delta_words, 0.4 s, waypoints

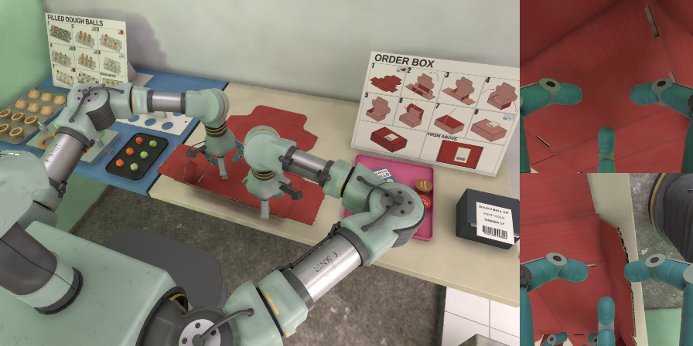R -41 718 516, -3 99 13, -90 3 -43, 39, tips 0 -28 133, 24 14 133, -24 14 133. L -169 744 672, 0 100 0, -90 0 43, 52, tips 0 34 135, 29 -17 135, -29 -17 135. Base. Camera 1593, -6 76 65, 100 8 0

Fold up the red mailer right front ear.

R right 7 down 9 near 32 tipaway 1 cw 9 tipleft 1 open 1t500500500i500500500m500500500 L down 42 near 1 tipaway 0 open 1t500500500i500500500m500500499 B500500500
